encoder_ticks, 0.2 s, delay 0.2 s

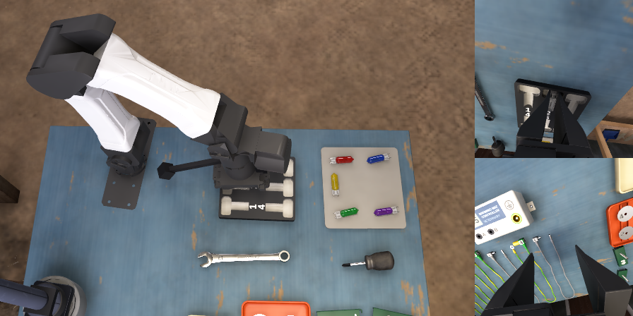R joints 0 26 75 81 90 1, 397 -296 115, -2 0 -100, 1 100 0, 75. L joints 5 -10 136 45 91 11, 262 277 20, 15 1 -99, -11 99 -1, 13. Camera 346 -56 989, -7 37 -93, 99 16 -1
2053,2341,2896,2969,3071,2061,75,2106,1937,3597,2557,3085,2178,13

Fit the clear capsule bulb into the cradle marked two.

2053,2341,2896,2969,3071,2061,75,2106,1942,3597,2557,3087,2178,19
